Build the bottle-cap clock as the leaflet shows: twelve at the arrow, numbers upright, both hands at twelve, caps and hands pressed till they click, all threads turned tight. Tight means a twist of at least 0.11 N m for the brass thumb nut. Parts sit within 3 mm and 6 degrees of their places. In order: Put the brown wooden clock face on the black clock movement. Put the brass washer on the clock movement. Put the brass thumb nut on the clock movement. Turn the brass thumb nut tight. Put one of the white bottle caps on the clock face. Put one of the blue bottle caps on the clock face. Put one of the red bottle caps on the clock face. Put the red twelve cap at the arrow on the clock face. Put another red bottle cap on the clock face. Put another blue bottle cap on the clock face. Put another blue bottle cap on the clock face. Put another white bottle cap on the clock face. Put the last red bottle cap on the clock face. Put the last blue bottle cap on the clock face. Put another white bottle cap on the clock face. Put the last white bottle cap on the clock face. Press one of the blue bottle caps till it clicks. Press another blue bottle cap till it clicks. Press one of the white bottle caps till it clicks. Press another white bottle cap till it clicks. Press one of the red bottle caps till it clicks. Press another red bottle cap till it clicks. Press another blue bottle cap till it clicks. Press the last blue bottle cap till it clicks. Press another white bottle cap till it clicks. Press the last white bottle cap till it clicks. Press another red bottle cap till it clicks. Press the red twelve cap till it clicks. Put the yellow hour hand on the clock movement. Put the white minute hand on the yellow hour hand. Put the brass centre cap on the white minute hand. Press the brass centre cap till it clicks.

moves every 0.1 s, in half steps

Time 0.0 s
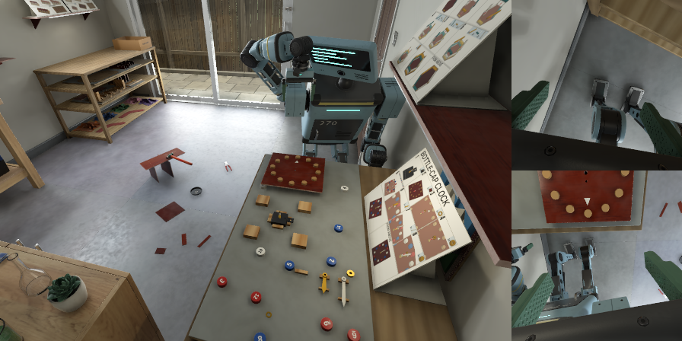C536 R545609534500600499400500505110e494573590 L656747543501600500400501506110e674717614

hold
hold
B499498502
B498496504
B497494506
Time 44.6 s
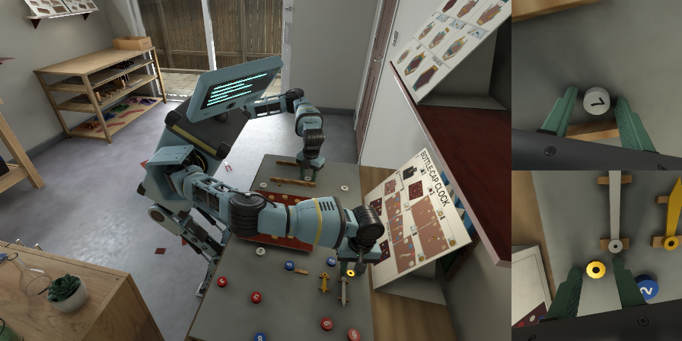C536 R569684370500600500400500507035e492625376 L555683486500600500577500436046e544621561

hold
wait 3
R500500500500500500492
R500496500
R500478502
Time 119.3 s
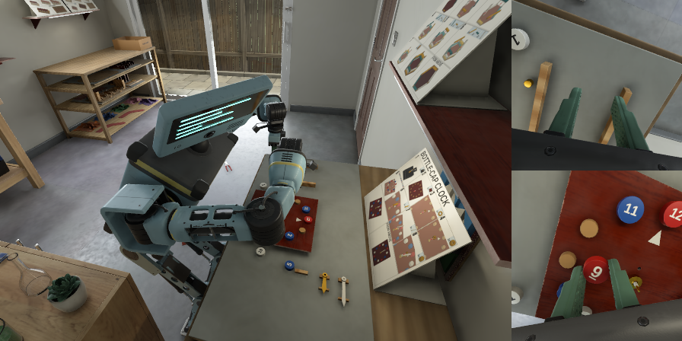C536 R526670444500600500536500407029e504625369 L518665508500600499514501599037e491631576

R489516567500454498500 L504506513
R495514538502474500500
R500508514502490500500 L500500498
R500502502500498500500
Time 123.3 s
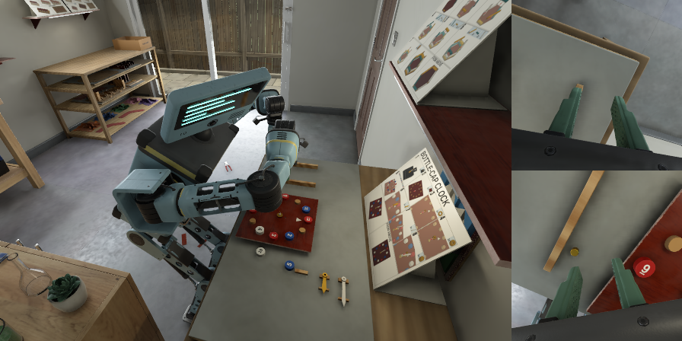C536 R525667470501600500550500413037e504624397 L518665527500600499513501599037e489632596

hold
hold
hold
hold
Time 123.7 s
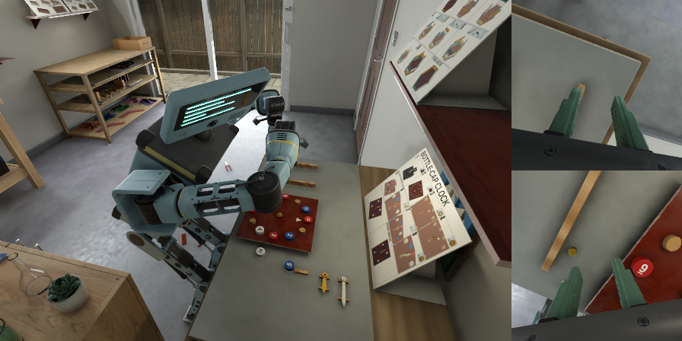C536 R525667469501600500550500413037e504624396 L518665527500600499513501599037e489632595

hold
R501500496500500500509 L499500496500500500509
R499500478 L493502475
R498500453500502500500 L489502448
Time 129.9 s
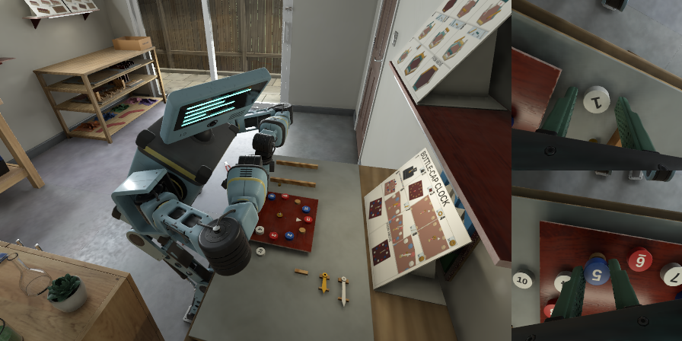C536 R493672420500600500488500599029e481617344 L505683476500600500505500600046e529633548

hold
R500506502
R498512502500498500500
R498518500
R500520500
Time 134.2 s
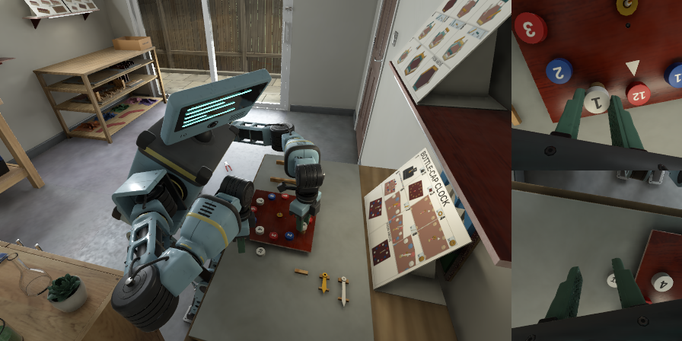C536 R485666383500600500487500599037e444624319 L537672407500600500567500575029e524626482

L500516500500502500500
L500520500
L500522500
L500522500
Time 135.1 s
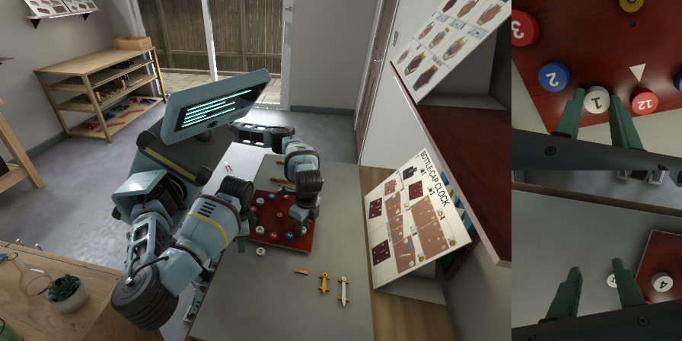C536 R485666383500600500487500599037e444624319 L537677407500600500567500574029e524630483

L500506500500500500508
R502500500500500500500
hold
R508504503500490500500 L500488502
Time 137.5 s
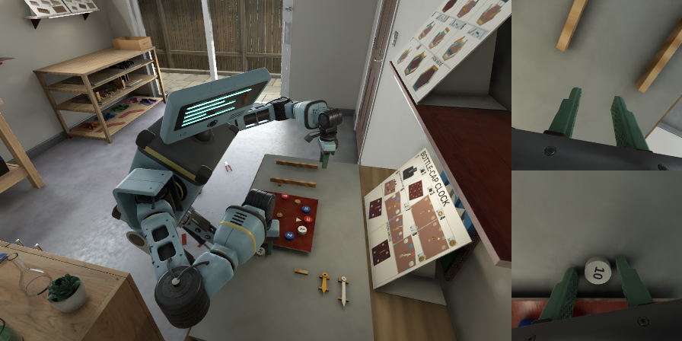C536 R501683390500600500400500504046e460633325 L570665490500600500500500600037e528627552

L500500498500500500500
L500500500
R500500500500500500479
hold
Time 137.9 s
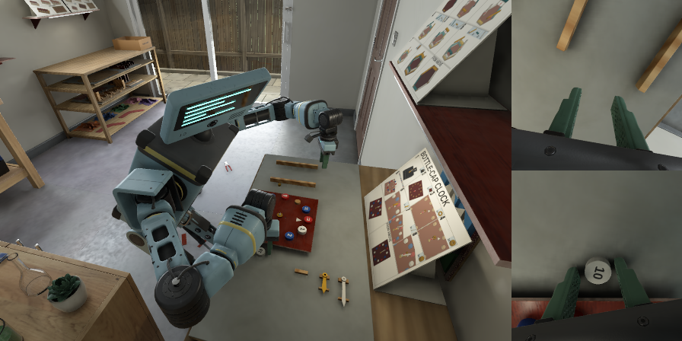C536 R501683390500600500400500504035e460633325 L570665490500600500499500600037e528627552

hold
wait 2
R500500500500500500495
R500488500
R500468500
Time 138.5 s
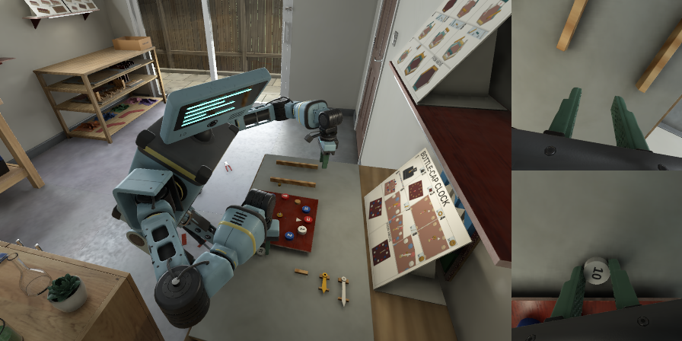C536 R501682390500600500400500504029e460633325 L570665490500600500499500600037e528627552

R508454513500518500500
R522450533500548500500
R534458549500572500500e556466536
R539470558500588500500e559468544
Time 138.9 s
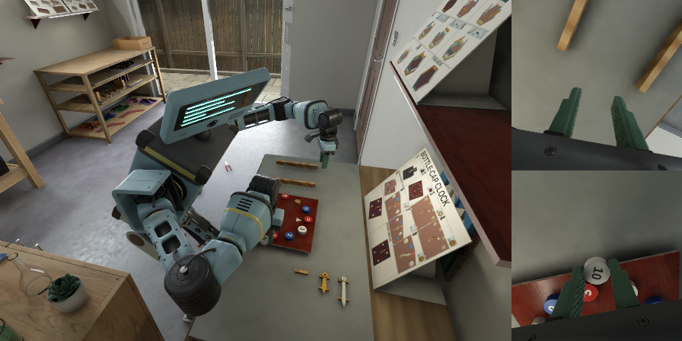C536 R505673396500600500406500535029e467627329 L570665490500600500499500600037e528627552

R540480560498594500500e560468550
R540486562498596498500
R542488562500596498500
R542492562500596498500
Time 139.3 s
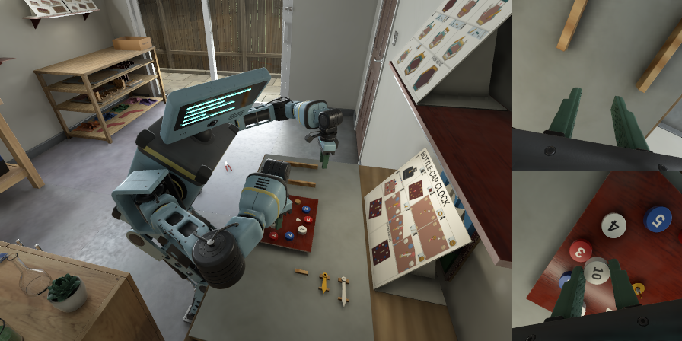C536 R514669409500600500452500588029e479621341 L570665490500600500499500600037e528626552

R540494562498596498500
R540496562498596498500e542478560
R542498562500596498500e536476559
R542500562500596498500
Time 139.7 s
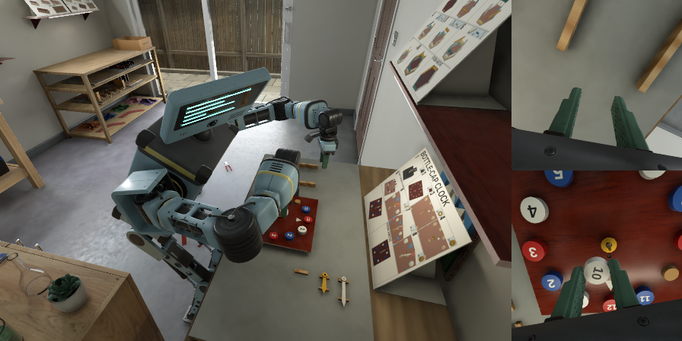C536 R523668423499600500521500598029e489617354 L570665490500600500499500600037e528627552

R540502562498596498500
R540504562498594498500
R540506562500594498500
R540508560501592496500
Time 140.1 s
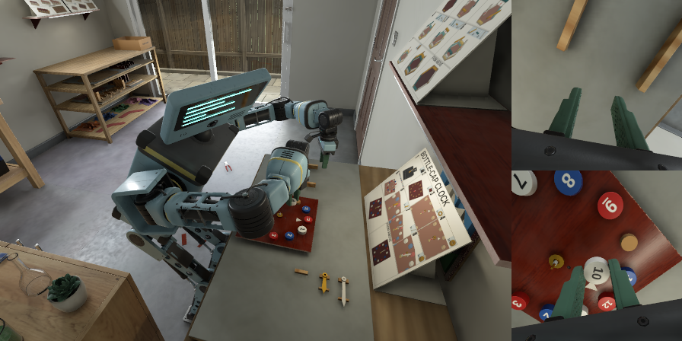C536 R531669436499600500580501560029e496615368 L570665490500600500499500600037e528627552

R534512549500578498500
R524518535500556498500
R513516520500534498500
hold
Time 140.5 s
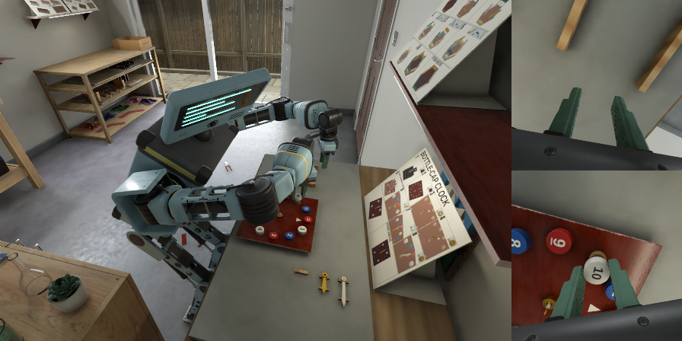C536 R537672445500600500598500520029e499615377 L570665490500600500499500600037e528627552

R500500500500502500500
R500500500
hold
R500504500
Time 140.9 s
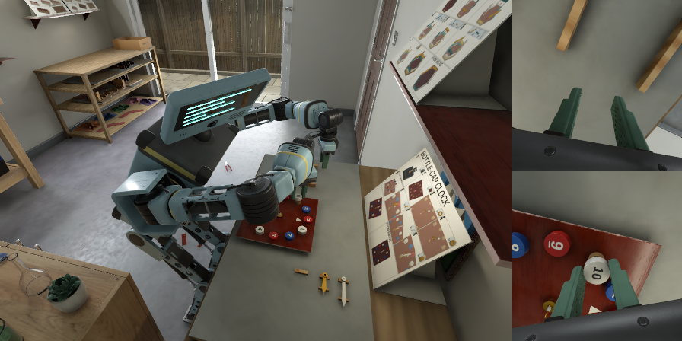C536 R537672445500600500598500519029e499615378 L570665490500600500499500600037e528627552

R498508502500496500500
R498514502
R500520502
R500522500e500504498
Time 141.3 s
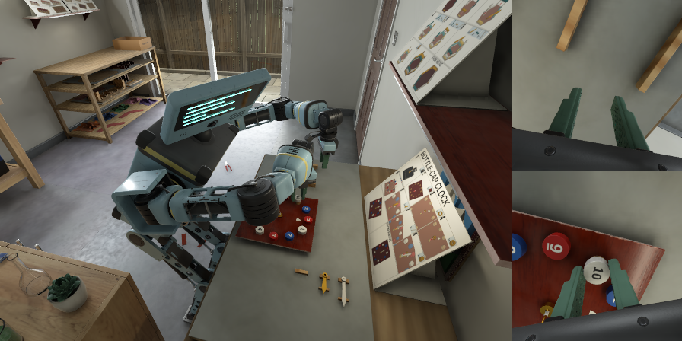C536 R537675445500600500598500520029e500616378 L570665490500600500499500600037e528627552

R500522500
R500516500
R500510500
R500506500
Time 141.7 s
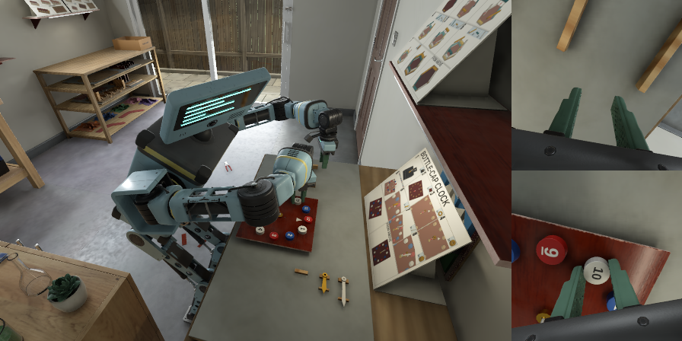C536 R537678445500600500598500520029e500617378 L570665490500600500499500600037e528627552

hold
hold
R500506500500500500510 L500500500500500500463
R500506500500500500508
hold
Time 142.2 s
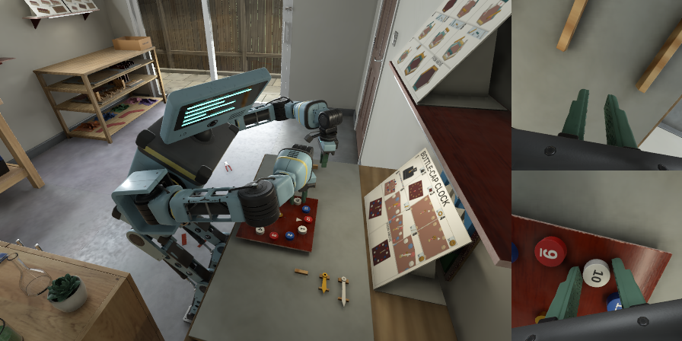C536 R537679445500600500598500520037e500617378 L570665490500600500499500600013e528627552

hold
hold
hold
R500486500 L497498492500492500500
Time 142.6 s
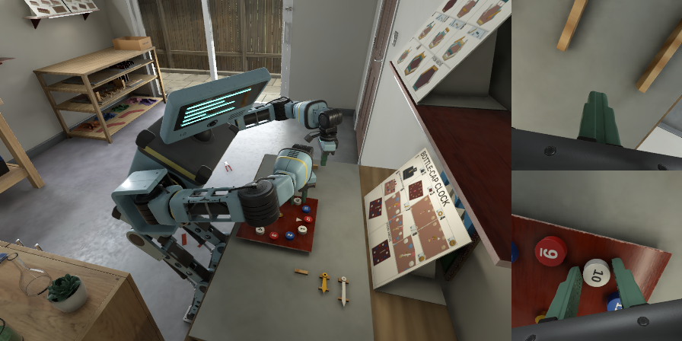C536 R537678445500600500598500520037e500617378 L570665490500600500499500600000e528627552

R498466498 L493494477500480500500
R488450482500498500500 L484490451500460500500
R470446456 L473492428500438498500
R453454427500498500500 L466498409502424498500e516486442
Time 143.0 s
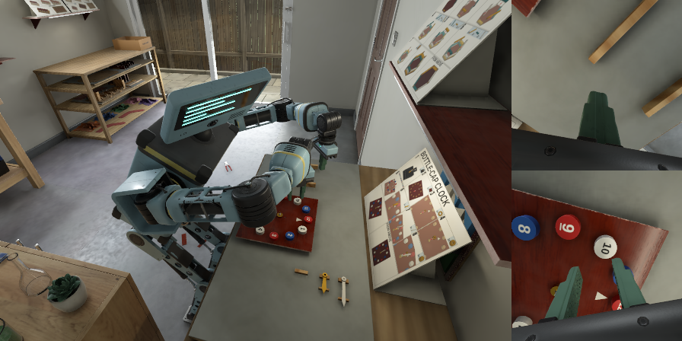C536 R533668439500600500598499521037e497612373 L566664478501600500464500593000e530626546

R439472409500498502500 L465502402502418500500e515484431
R435488400500496502500 L467508403500418500500e514490427
R433502400500496502500 L468516407500420500500e511498429
R443514416 L472520424500434500500e508502441
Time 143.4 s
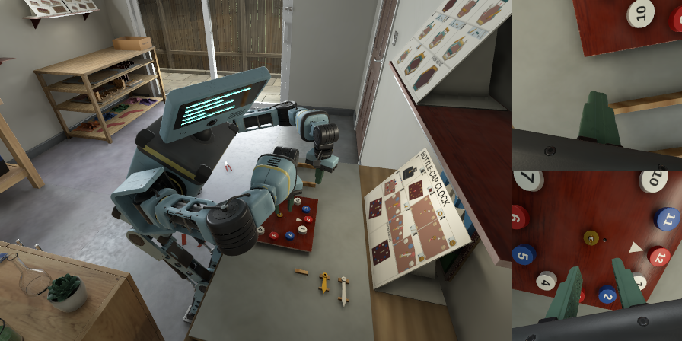C536 R519666418500600500597500524037e485610351 L559666457500600500418500557000e533623530

R461522442500498500500 L481522449500456498500e503502462
R480520471 L491518477500476500500e500508482
R493510491 L497508492498490500500e503502494
R498504498
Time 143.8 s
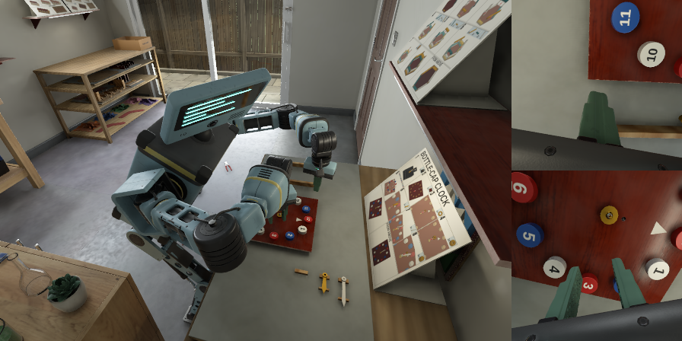C536 R515669412501600500597499524037e479613343 L557669452500600500410500543000e533624524

hold
hold
R479500507500494502463 L488500480
R453500518500486502500 L473502458
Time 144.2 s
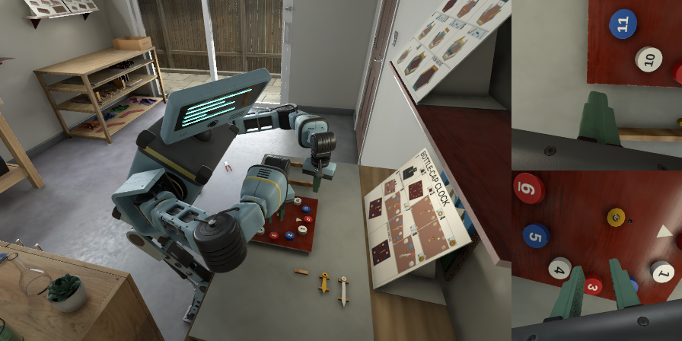C536 R511669413500600500596500527024e479613343 L555669449500600500410500543000e533624523

R426506528500480500500 L455506431500498500500
R409512534500476500500e501490506 L447510416500496500500
R423518530500480500500 L455518429
R451522520500486500500 L472524456
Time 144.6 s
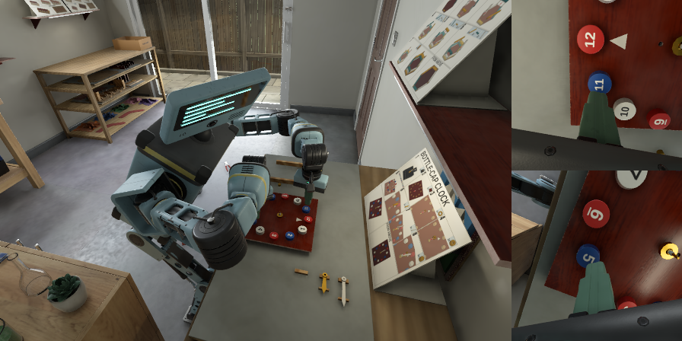C536 R495672419500600500591500542000e479612344 L545672434500600500409500542000e533625510

R476516511 L488518480
hold
hold
hold
R500504498 L500510500
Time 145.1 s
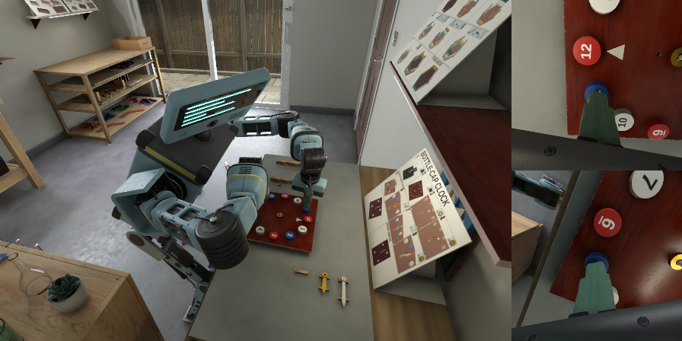C536 R493673420500600500590500543000e480612345 L544673433500600500409500542000e532626508

R500508498 L498522500
R500508500 L498534500
R500508500 L500540500
R502510500 L500542500
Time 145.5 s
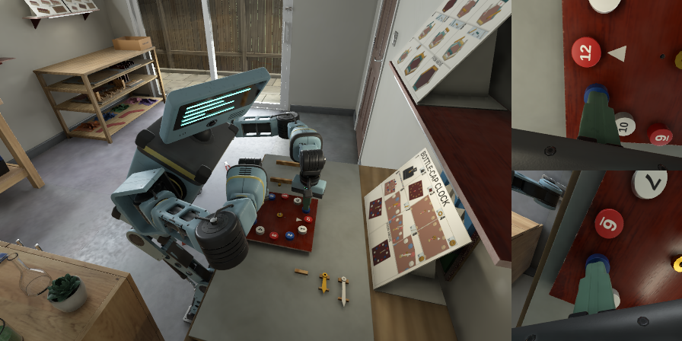C536 R493675420500600500590500543000e481613344 L544675433501600499409502542000e533627509

R504514499 L500540500
R504522499 L500526500
R503530496 L500514500e500502500
R503530496 L500512500e500498500
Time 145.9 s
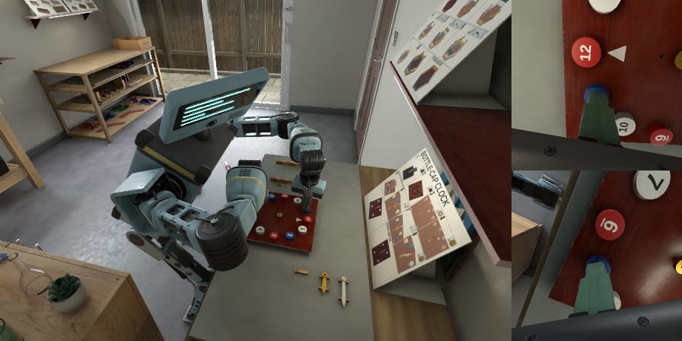C536 R493676420501600500590499543000e481614344 L544675433501600499409501542000e533627508

R503530496500500502500
hold
hold
R502508498 L500500500
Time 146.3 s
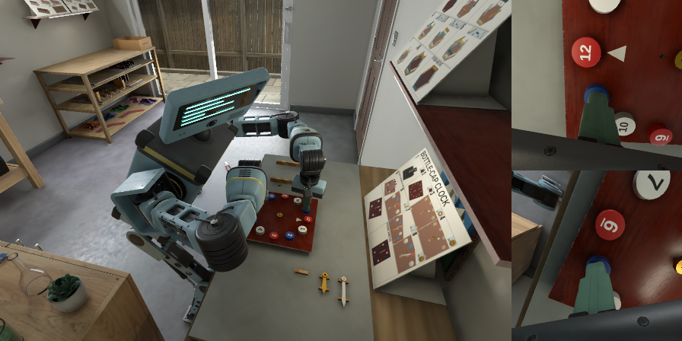C536 R493676420500600500590500543000e481614344 L544675433501600499409501542000e533627508

R505490495 L497488504
R515480476 L487482522
R524480457 L474482543
R529494447 L469494554
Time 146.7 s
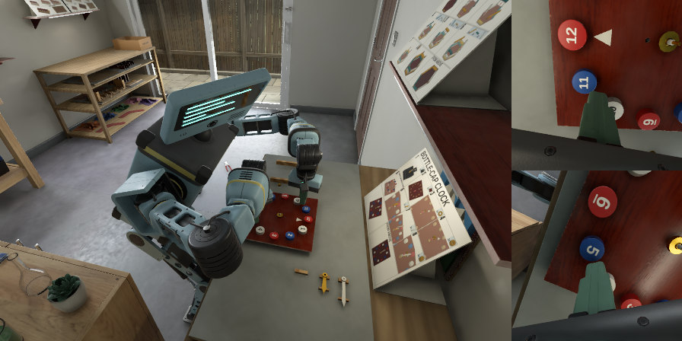C536 R497673414500600500590500543000e477614341 L541672439501600500409501542000e533625513

R529506449e468508467 L471506551
R518510468 L482518532
R508506489 L494524511
R500508500 L500532500
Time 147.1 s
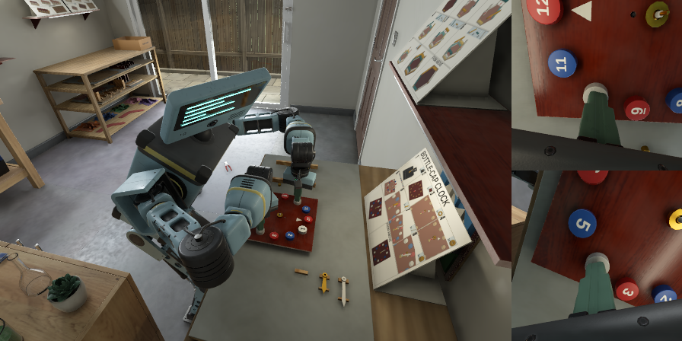C536 R500674408500600500590500543000e473616336 L537675445501600499409501542000e534627521

R500508502 L500538498
R502512500 L500540500
R504514499 L500536498
R504522499 L500526498e501504496
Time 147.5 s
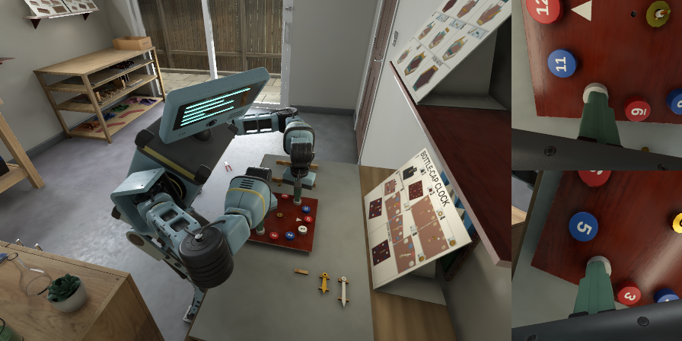C536 R499676409500600500590500543000e473616336 L537675445501600499409501542000e534628521

R504530499 L500514498
R503532496 L500512498
hold
hold
R504510497 L500500498
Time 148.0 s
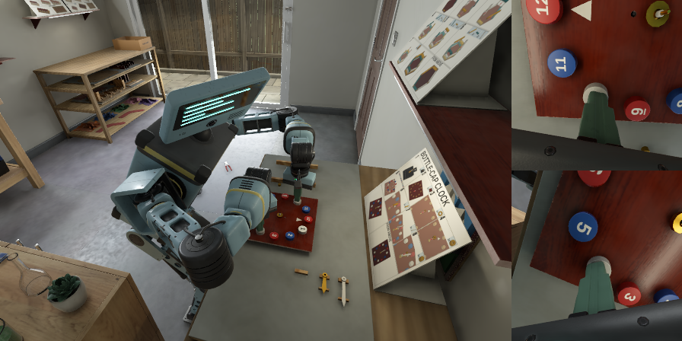C536 R499676409501600500590499543000e473617336 L537675445501600499409501542000e533627521

R507490495 L498488500
R526480485 L478482511
R542480475 L456480524
R550494470 L447494531
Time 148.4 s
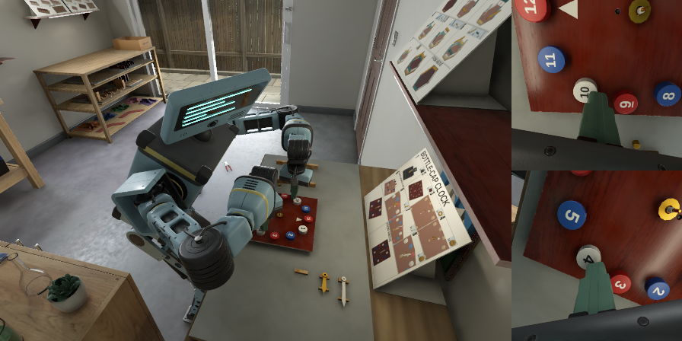C536 R505673405500600500590500543000e472616336 L533672447500600500409500542000e533625524

R550506470 L452508530
R533510480 L469518518
R511508493 L489524505e500504502
R500508500 L498530500
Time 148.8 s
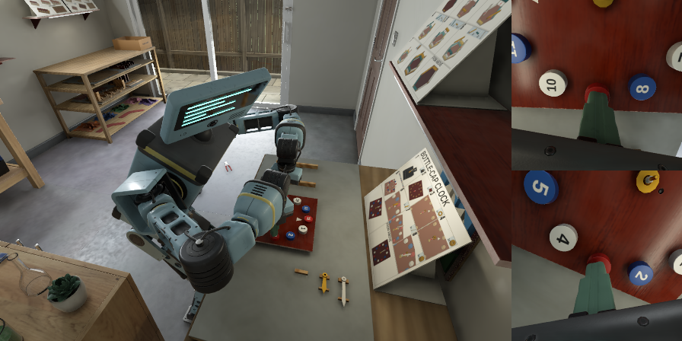C536 R512674401500600500590500543000e472618335 L526675451500600500409500542000e533626527

R500508502 L500534500
R502512500 L500536500
R502514498 L500534500
R502522498 L500524500
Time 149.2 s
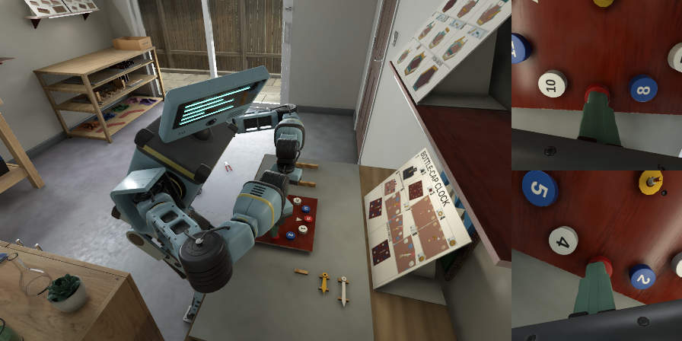C536 R511676402501600500590500543000e473619335 L526676451501600499409502542000e533626528

R502534498 L500514500
R502534498 L500512500
hold
hold
R502510498 L500500500
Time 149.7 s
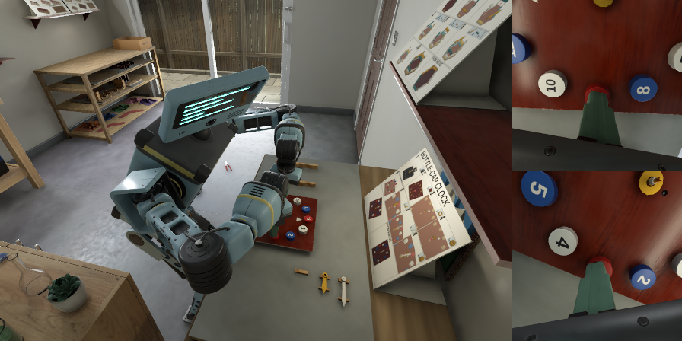C536 R511676402501600500590499543000e473619335 L526675451501600499409501542000e533626528

R506490499 L496488499
R529482498 L476480499
R548480500e517484520 L450482499
R560494502 L439494500e499488490
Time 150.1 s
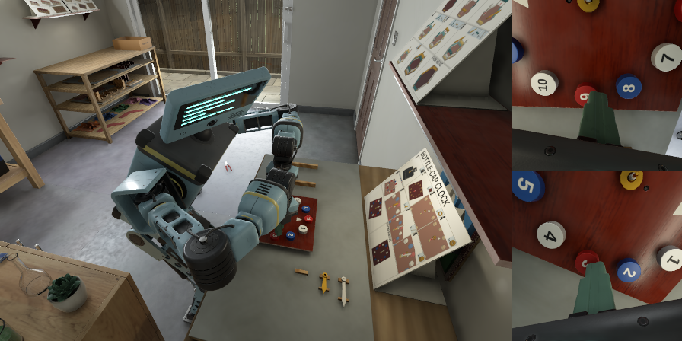C536 R517673401500600500590500543000e475617337 L520673451500600500409500542000e533625527

R559504500 L443506501
R536510499 L466516499
R512510500 L486526500
R500506500 L498530500
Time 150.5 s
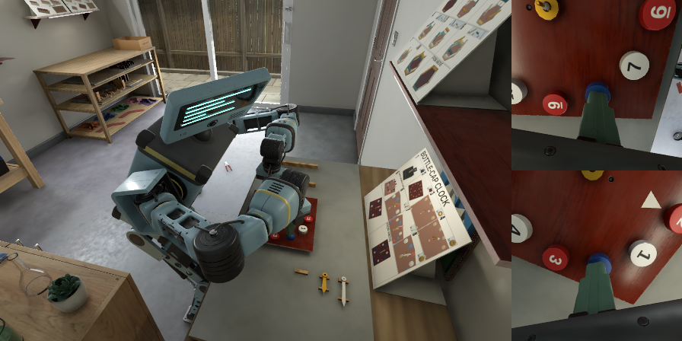C536 R525674401500600500590500543000e478618340 L512675451500600500409501542000e533625525

R500506500 L500532500
R502512498 L500534500
R502516498 L500532500
R502524498 L500522500
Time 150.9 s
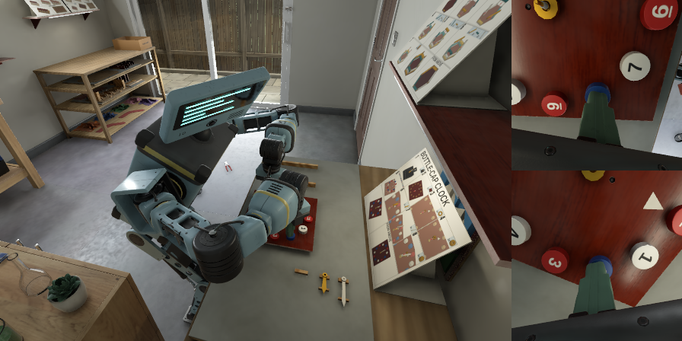C536 R525675402501600500590500543000e478619340 L512676451501600499409501542000e533625525

R500536498 L500512500
R500538498 L500510500502500502500
hold
hold
R500512498 L500498500
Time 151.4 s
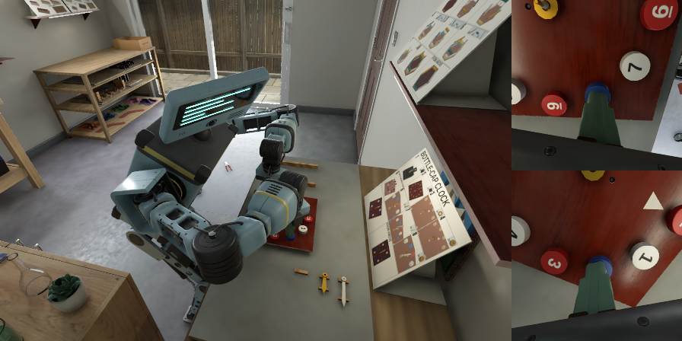C536 R525676402501600500590499543000e478619340 L512676451501600499409501541000e533625525

R504492501 L496488497
R525482511 L480480487
R543480524 L457482476
R550494531 L447494471e496484451
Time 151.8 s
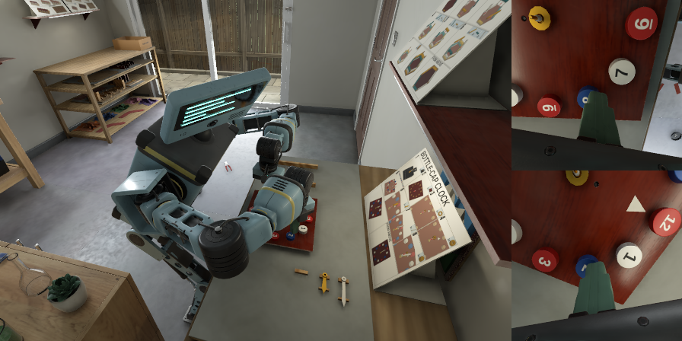C536 R530673404500600500590500543000e482618344 L508672449500600500409500541000e533623521

R551506529 L451508471e496490453
R532510518 L470518482
R509508505 L489524492
R502506500 L498528500
